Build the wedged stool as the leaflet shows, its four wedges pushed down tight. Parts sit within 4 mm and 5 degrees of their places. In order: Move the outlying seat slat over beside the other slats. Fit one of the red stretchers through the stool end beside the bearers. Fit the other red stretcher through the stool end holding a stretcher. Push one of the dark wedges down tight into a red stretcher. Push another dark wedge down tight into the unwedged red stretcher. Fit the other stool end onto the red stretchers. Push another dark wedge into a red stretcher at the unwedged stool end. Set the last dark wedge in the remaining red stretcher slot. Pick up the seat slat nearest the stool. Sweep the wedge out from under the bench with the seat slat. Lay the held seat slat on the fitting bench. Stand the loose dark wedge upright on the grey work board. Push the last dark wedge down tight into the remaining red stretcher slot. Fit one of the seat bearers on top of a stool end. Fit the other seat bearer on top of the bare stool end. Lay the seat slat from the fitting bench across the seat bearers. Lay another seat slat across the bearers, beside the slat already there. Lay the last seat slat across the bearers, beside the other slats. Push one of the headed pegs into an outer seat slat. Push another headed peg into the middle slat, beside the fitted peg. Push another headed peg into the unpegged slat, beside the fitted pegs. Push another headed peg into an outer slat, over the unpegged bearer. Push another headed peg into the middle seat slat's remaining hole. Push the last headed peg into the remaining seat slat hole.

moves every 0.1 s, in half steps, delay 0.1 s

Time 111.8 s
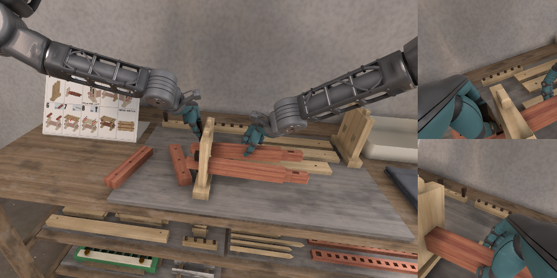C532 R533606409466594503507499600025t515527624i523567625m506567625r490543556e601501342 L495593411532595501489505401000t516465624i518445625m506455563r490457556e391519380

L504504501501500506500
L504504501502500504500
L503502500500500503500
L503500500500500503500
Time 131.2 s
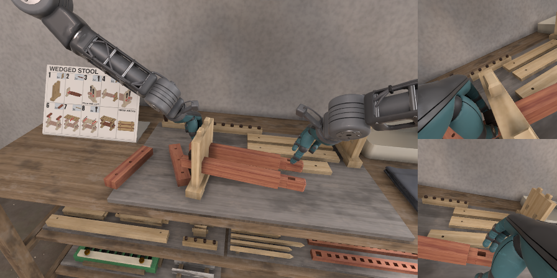C532 R564592387470594516546499589045t515517624i524577625m506577625r490540566e618493304 L495603413527596492473499404008t516470624i516440625m507455563r490457556e402505409

R535464530504476491500
R541454535504472491500
R548448540505468489500
R549446541505466489500
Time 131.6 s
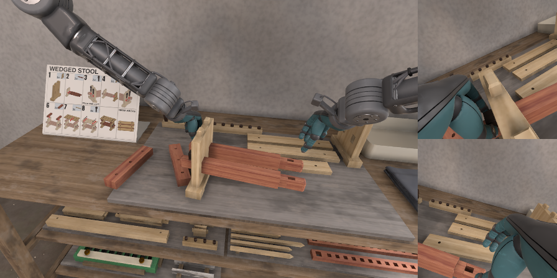C532 R573583393474596514528494596046t515517624i524577625m506578626r490540566e625484307 L495603413527596492473499404008t516470624i516440625m507455563r490457556e402505409

R548444542505464489500
R549444541507464487500
R548448540507466487500
R546450539505468489500
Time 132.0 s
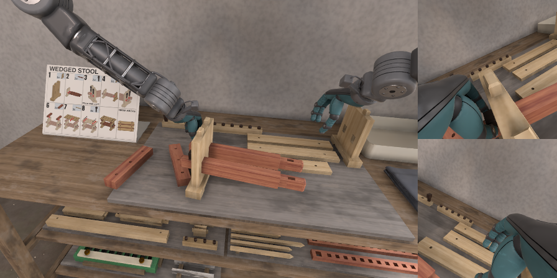C532 R583572401479597512501488599046t515517624i524577625m506578626r490540566e631474309 L495603413527596492473499404008t516470624i516440625m507455563r490457556e402505409

R540456534506472492500
R533466526505478494500
R526474522502482494500
R526474522502482494500
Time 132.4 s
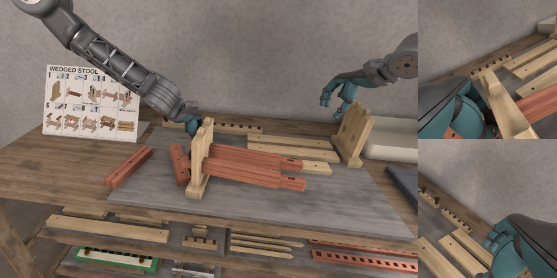C532 R591564407483598512484486598046t515517624i524577625m506578626r490540566e633468311 L495603413527596492473499404008t516470624i516440625m507455563r490457556e402505409

R526476522505482494500
R528480523505480494500
R528482523502480494500
R530482527503478492500
